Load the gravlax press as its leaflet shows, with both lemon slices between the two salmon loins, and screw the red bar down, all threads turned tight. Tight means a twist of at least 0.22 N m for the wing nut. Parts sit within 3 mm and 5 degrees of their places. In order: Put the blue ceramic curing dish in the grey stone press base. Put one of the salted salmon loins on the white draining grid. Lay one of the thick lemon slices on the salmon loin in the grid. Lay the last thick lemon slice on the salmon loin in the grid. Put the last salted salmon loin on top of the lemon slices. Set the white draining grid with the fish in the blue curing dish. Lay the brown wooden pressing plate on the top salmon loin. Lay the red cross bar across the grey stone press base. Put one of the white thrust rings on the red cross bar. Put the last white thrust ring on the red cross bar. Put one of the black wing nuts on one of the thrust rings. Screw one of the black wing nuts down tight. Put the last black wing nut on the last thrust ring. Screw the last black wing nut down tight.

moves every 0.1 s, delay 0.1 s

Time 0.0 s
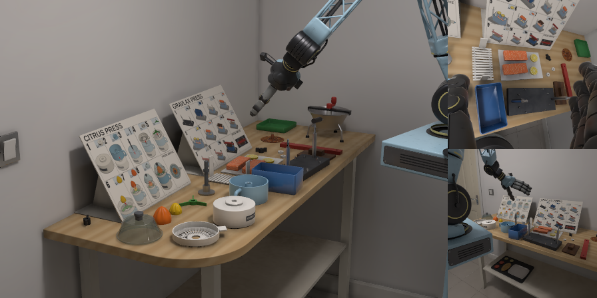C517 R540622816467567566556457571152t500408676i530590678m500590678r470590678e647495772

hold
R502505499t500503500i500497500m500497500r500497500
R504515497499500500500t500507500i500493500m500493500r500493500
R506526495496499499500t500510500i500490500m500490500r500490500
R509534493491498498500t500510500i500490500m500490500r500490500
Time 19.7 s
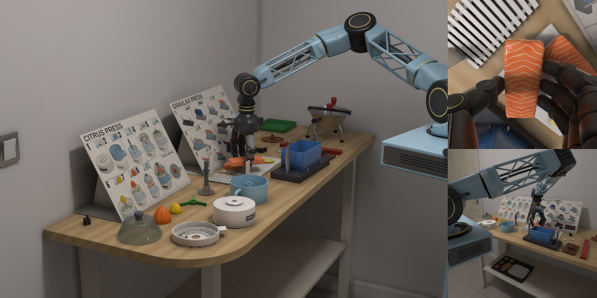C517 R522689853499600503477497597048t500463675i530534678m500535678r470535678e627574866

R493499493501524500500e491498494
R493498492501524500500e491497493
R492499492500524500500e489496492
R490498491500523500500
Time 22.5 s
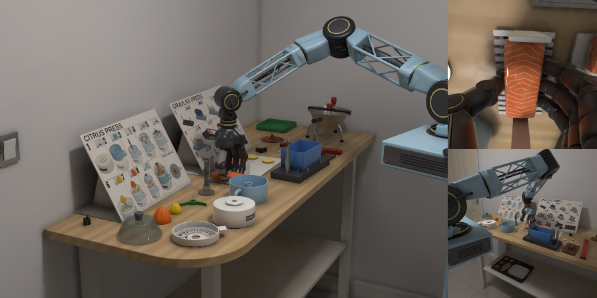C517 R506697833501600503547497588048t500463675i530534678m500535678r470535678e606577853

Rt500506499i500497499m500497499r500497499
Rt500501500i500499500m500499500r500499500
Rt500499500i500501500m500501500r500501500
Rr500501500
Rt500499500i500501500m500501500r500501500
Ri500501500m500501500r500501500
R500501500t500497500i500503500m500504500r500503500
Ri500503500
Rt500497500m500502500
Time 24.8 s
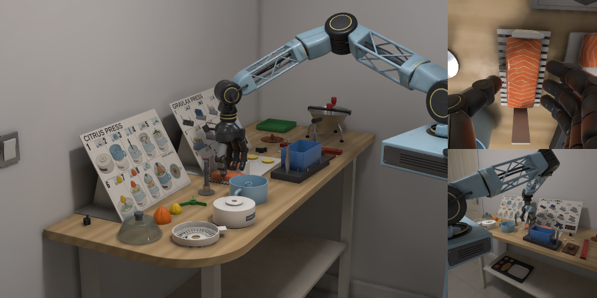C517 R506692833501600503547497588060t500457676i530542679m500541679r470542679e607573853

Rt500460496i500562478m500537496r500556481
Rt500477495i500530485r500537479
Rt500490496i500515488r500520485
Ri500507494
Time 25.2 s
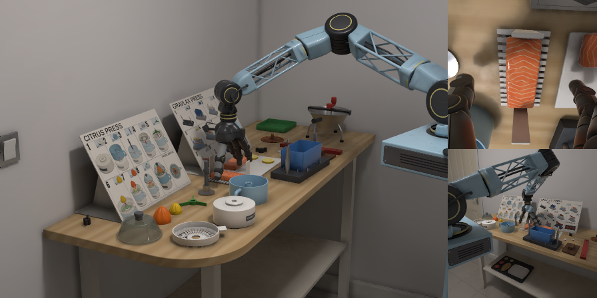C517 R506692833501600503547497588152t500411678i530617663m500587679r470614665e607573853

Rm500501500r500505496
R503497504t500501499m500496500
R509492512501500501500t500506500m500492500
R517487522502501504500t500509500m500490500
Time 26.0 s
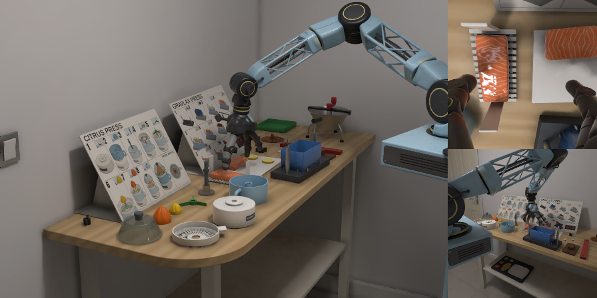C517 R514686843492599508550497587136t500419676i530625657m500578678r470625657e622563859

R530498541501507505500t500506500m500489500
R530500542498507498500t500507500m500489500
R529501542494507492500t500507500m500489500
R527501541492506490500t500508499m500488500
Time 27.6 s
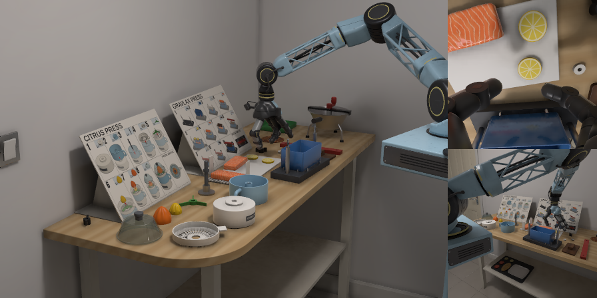C517 R543684884500600500565500576055t500459666i530625657m500537664r470625657e646566871

R503515505t500503496i500501499m500499500
R505525507t500503497i500498502m500495499r500496503
R506532508t500501497i500501500m500500501r500501499
R505530506
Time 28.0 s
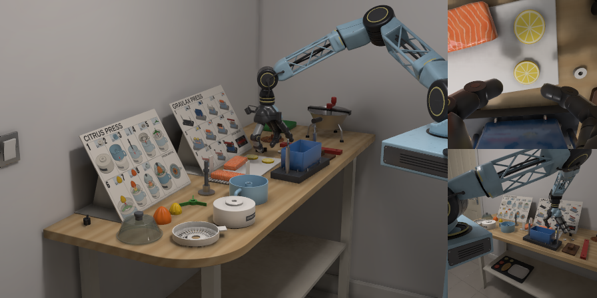C517 R544690886500600500565500576051t500461665i530625657m500535663r470623658e646569873

R503523503i500501499m500503501
R501515500t500499499r500501499
R500510500t500500499
R500506500
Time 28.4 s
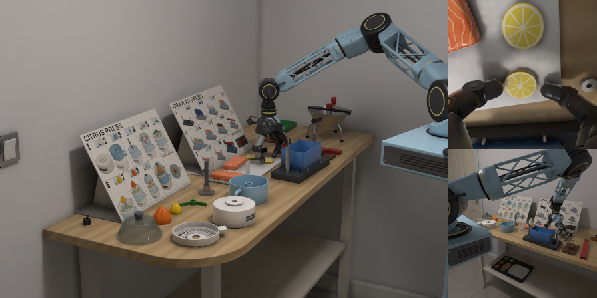C517 R546700887500600500565500576051t500461662i530625657m500536664r470624657e645576875

hold
hold
R502502500t500503497m500498497
Rt500505497m500495497
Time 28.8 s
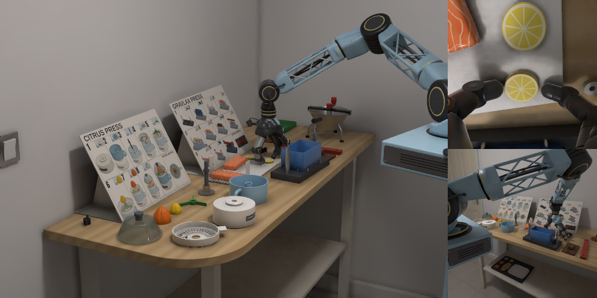C517 R545702887500600500565500576052t500461661i530625657m500537663r470625657e645576875

R502501500
Rm500496499
Rt500497502m500501500
Rt500499502i500496503m500498499r500496503
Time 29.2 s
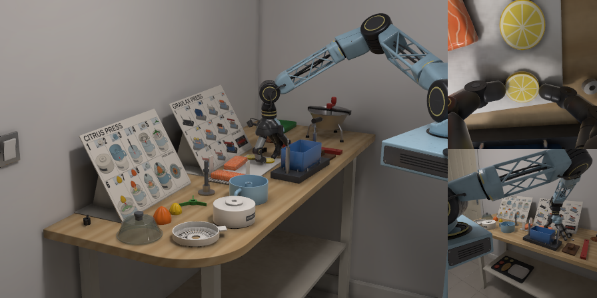C517 R546702887500600500565500576044t500465658i530625657m500533661r470625657e645576875

Ri500493506m500497499r500493506
Rt500503497i500492506m500495497r500492506
Rt500504497i500492506m500495498r500492506
R500496499i500492506r500492506
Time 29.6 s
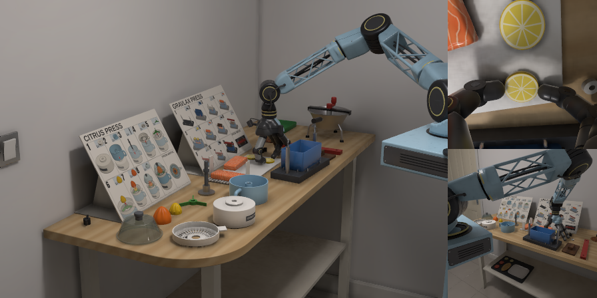C517 R546702887500600500565500576043t500464659i530617662m500531659r470617662e645576875

R500491499t500504499i500492505m500495500r500492505
R500489499t500504499i500492505r500492505
R499487498i500492505m500495499r500492505
R494483491t500504499
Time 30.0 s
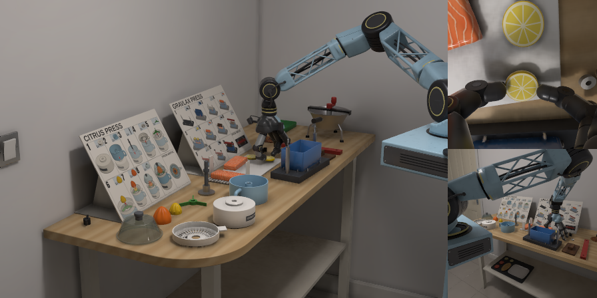C517 R546699887500600500565500576040t500466658i530608669m500530660r470608669e646574874

R489479481i500495503m500494498r500495503
R482481468500499500500i500495503r500495503
R477486460
R474491456500498500500
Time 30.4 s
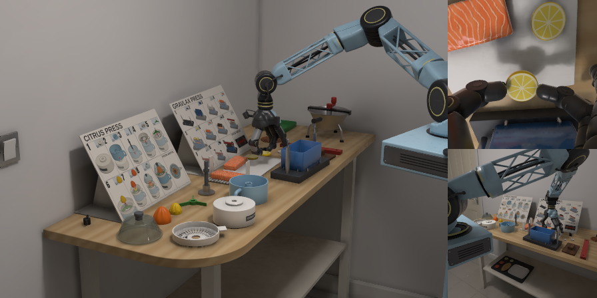C517 R542692879500600500564500576039t500467658i530603672m500529660r470603672e643569872

R475494454
R475496454500498499500
R474497454500498500500
R473498454499498500500
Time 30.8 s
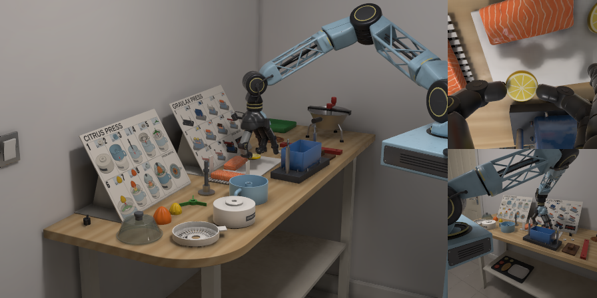C517 R531689860500600501563499578039t500467658i530600674m500529660r470600674e632566866

R475497455499498500500
R475497456
R476496458500499500500
R481496467
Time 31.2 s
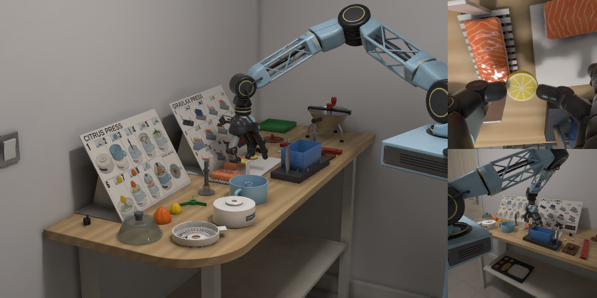C517 R518687838500600500561500580039t500467658i530600674m500529660r470600674e620567859

R488497478
R495498489
hold
R500500500
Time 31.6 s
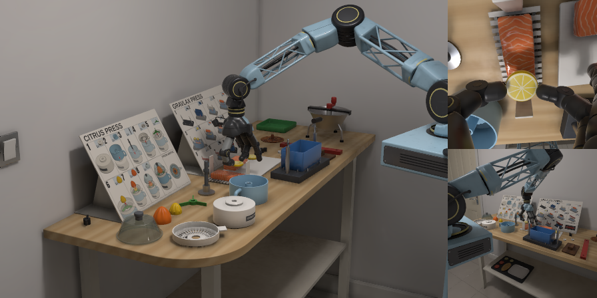C517 R513686830501600500560500580039t500467658i530600674m500529660r470600674e613567854

hold
R500501500
R500506500
R500512500
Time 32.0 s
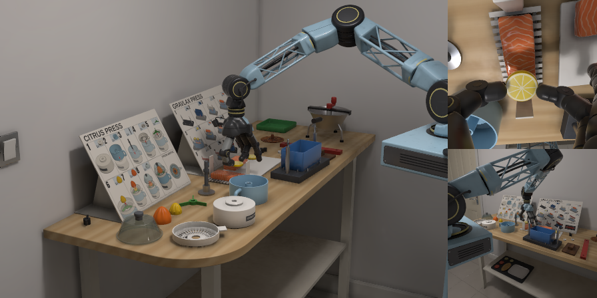C517 R513687830500600500560500580039t500467658i530600674m500529660r470600674e613567855

R500515500
R500513500
R500511500
R500510500
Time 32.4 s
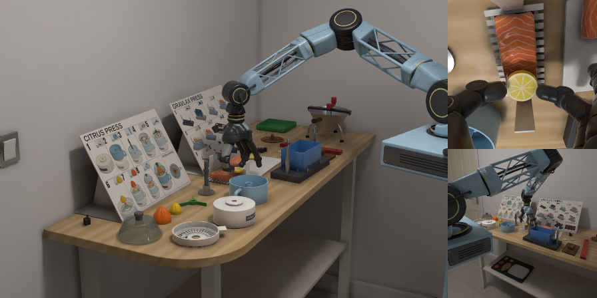C517 R513693830501600500560500580039t500467658i530600674m500529660r470600674e612570855

R500509500
R500507500
hold
hold
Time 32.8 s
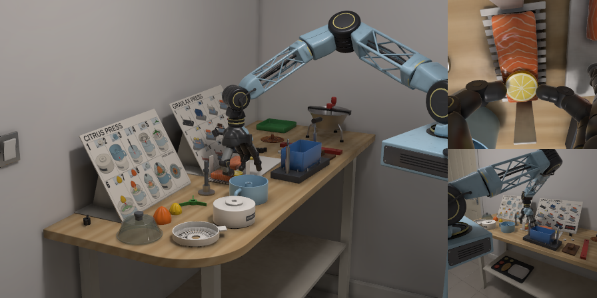C517 R513696830501600500560500580039t500467658i530600674m500529659r470600674e611572855

Rt500503499m500496498
Rt500501500m500499500
Rt500499500m500501500
hold
Rt500498500m500501500
R500501500t500498500m500502500
Rt500496500m500504500
Rt500495502i500508496m500507503r500508496
Ri500515491r500515491
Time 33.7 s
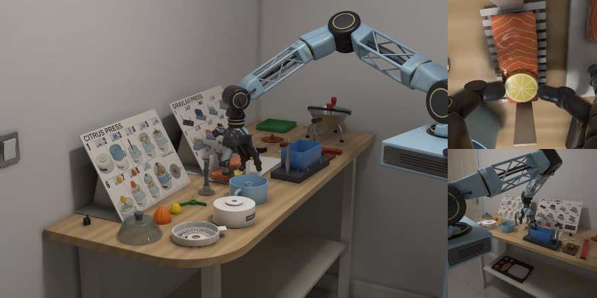C517 R513696830500600500560500580043t500464658i530600674m500531659r470600674e611572855

Rt500498502i500516490r500516490
Rt500500501i500514489m500501501r500515489
Ri500511491r500511491
Rt500501500
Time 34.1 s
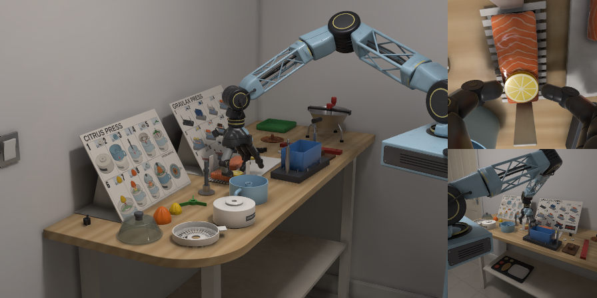C517 R513696830500600500560500580052t500461660i530615665m500536662r470615665e611572855

Ri500505496r500504496
hold
R500498500t500499501m500500501
R499489501
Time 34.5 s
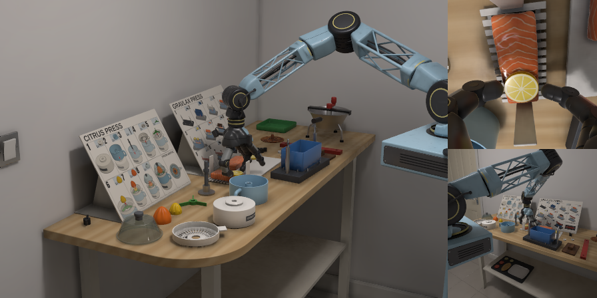C517 R513696830500600500560500580051t500462660i530624657m500536662r470623658e611572855

R497479505501501501500r500501500
R494472518502504504500
R492471531503509508500
R495476540504517511500
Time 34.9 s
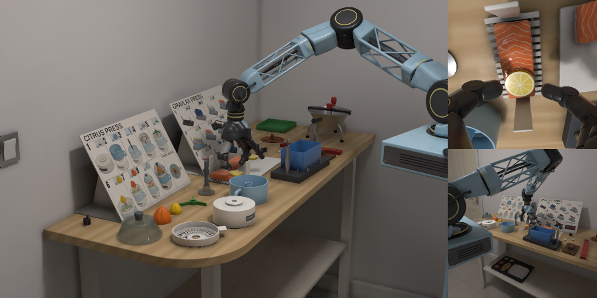C517 R511689833498600501562500578052t500461661i530625657m500537663r470626656e613568855

R498483542504523513500
R502488542503526514500
R505491542502527514500
R508493543500528511500
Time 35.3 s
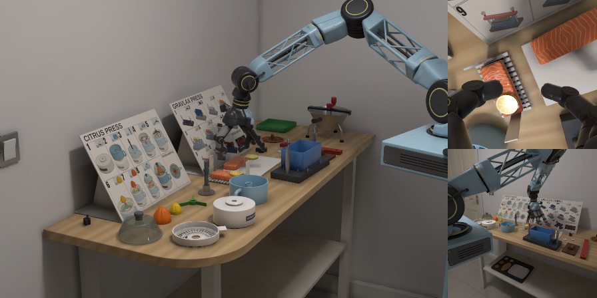C517 R510681851482598510582510556052t500461661i530625657m500537663r470625657e623558857

R510495543497529506500
R511497543494528501500
R513499543491528497500
R516502542490527494500
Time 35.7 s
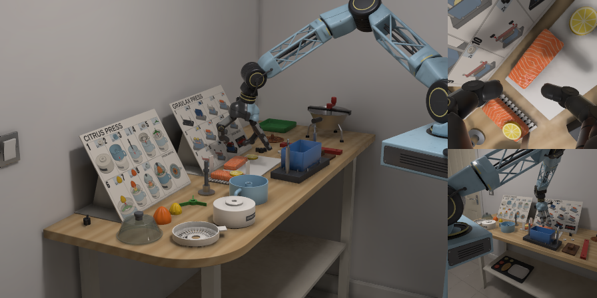C517 R514678869478596515597520516052t500461661i530625657m500537663r470625657e629554858

R518505541490524491500
R522508540490518490500
R524511538492511490500
R521511530495505493500
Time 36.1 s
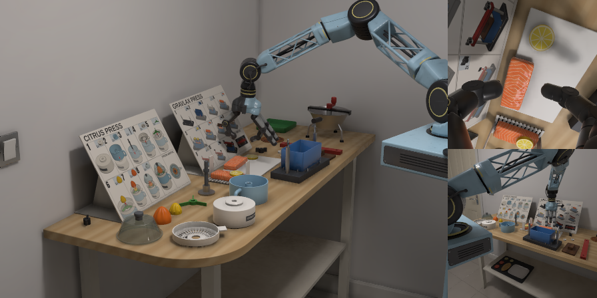C517 R522680887493600505597508478052t500461661i530625657m500537663r470625657e630563863

R515509519498502496500
R508505509
R503502503
R500501500500499500500
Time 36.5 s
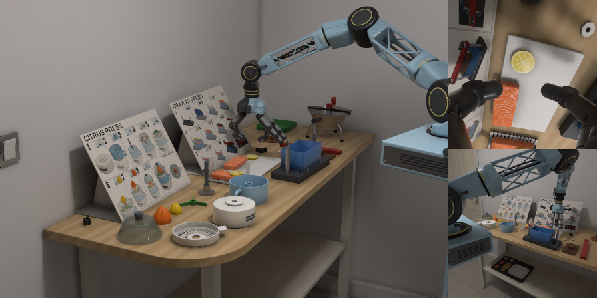C517 R529684896500600500596500473052t500461661i530625657m500537663r470625657e631569867

hold
hold
R501508502
R502517504
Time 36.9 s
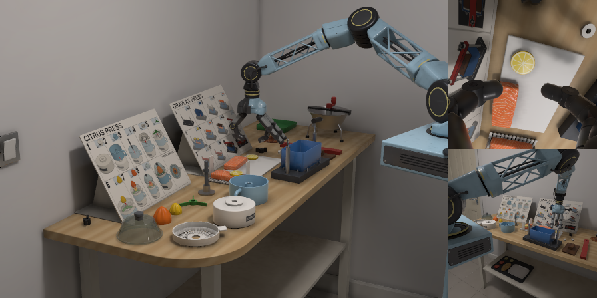C517 R529684896500600500597500474052t500461661i530625657m500537663r470625657e631569867

R502528507
R502531508
R502529505e494514502
R501521503e495510501
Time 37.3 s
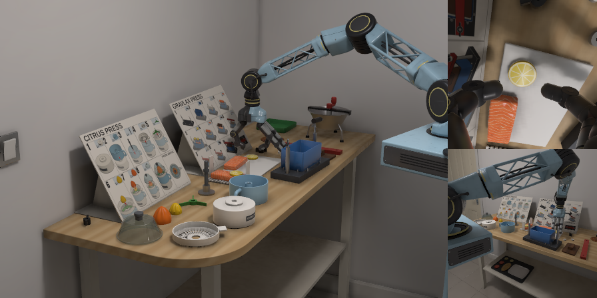C517 R530693899500600500597500474052t500461661i530625657m500537663r470625657e630576869

R500513500
R500509500
R500504500
hold
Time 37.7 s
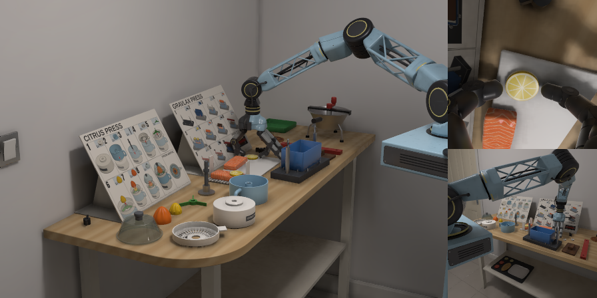C517 R531702900500600500597500474052t500461661i530625657m500537663r470625657e629580869

hold
Rt500502497m500498497
R500500499t500506497m500495497
hold
Rm500496499
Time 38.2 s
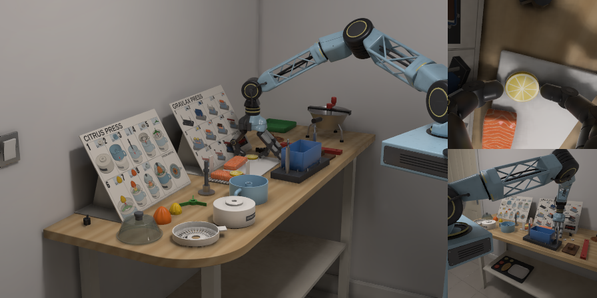C517 R531702900500600500597500474050t500462660i530625657m500535662r470625657e629580869

R500500500m500495500
Rm500495500
Rt500498502i500499501m500498499r500499500
Rt500500501i500493506m500496498r500496503
R500500500r500493506
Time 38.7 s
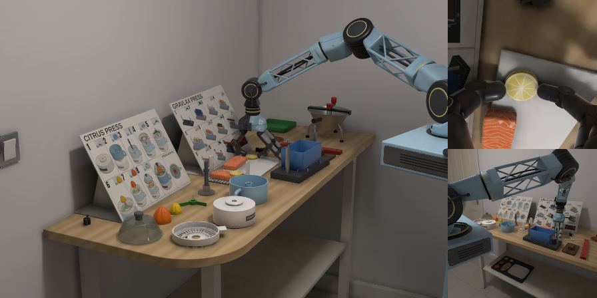C517 R531702899500600500597500474042t500465658i530625657m500530661r470624658e629580869

R500496500t500502498i500492506m500496499r500494505
R500492500i500492506r500496503
R500489500t500503498i500492506r500497502
R499487498t500505498i500492505m500495499r500498501
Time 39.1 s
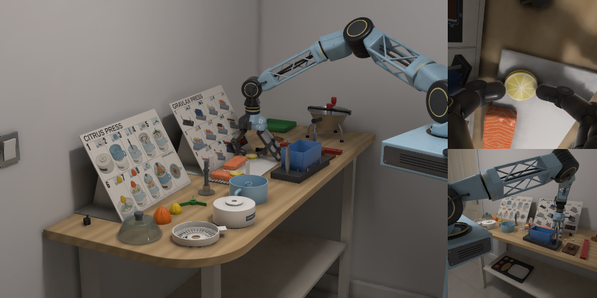C517 R530701899500600500597500474040t500465658i530615664m500529660r470614666e629579869

R497480492i500492505
R493474484500498500500i500493504r500502499
R487474473500492500500i500492504m500494498
R483477465500487500500
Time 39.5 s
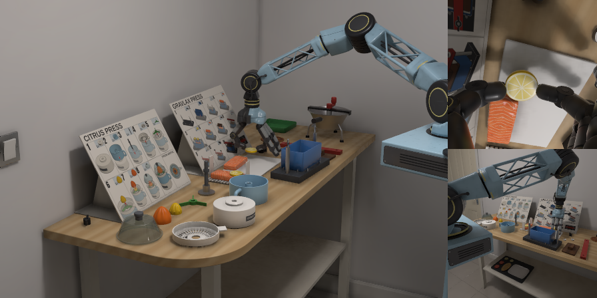C517 R530694897500600500597500474039t500466658i530607670m500529660r470607671e629573867

R482483462500484499500
R483486464500483499500
R484490464499482500500
R483491465499482500500
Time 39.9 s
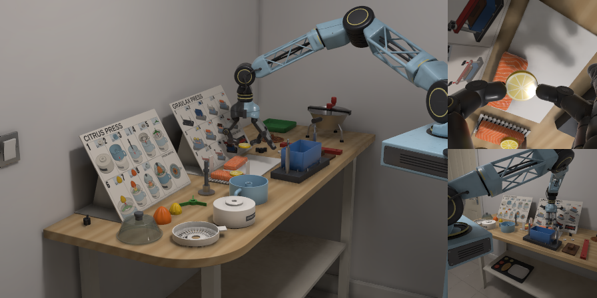C517 R522684881500600501600500497039t500466658i530600673m500529660r470611668e625568863

R484491465500482500500
R483493464500482500500
R483494464500483500500
R482495464499483500500
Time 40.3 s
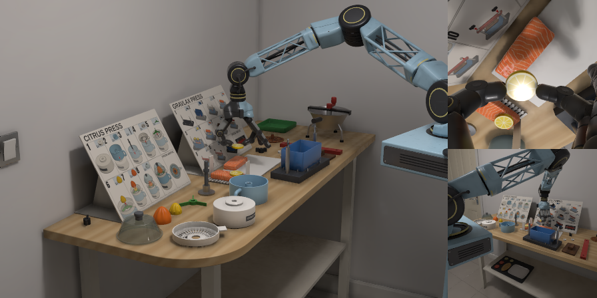C517 R514681865500600501597500524039t500466658i530600673m500529660r470611668e621567860

R481496462499483500500
R481499460500484500500
R481504458500488501500
R481510460500492501500
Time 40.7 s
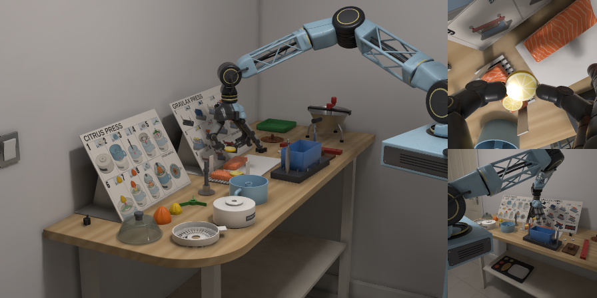C517 R506679849500600500588500548039t500466658i530600673m500529660r470611668e613568855

R487516473
R493517486
R498511495499500500500
hold
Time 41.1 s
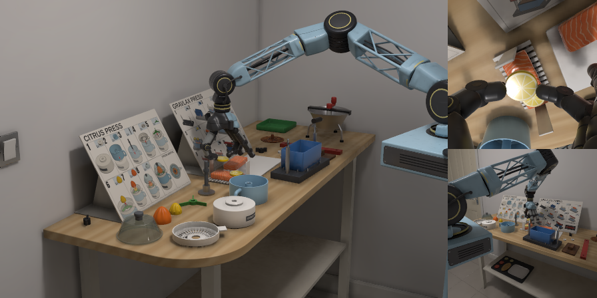C517 R500685837500600501584500554039t500466658i530600673m500529660r470611668e606572851

hold
hold
hold
R501506500
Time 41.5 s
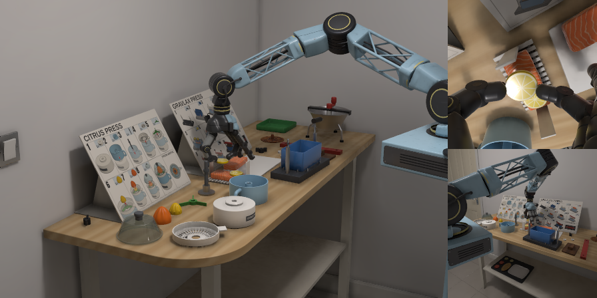C517 R500686836500600500584500554039t500466658i530600673m500529660r470611668e606573851

R501513500
R501516501e496505499
R500514501
R501511500
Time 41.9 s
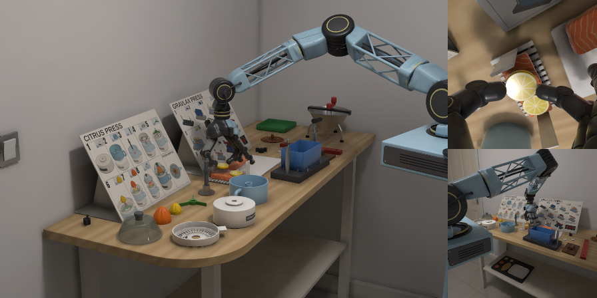C517 R500691837500600500584500554039t500466658i530600673m500529660r470611668e605575851

R500510500
R500509500
R500508500
hold
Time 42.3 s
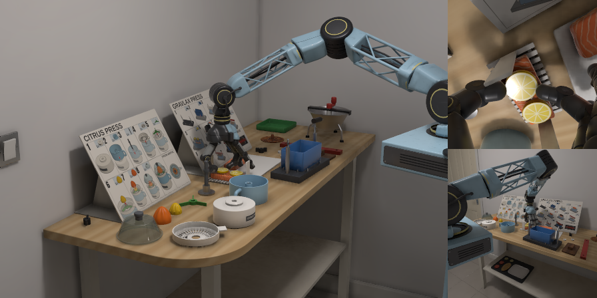C517 R500696837500600500584500554039t500466658i530600673m500529660r470611668e604577852

hold
Rt500502499m500496499
Rt500501500m500499500
Rt500499500m500501500
hold
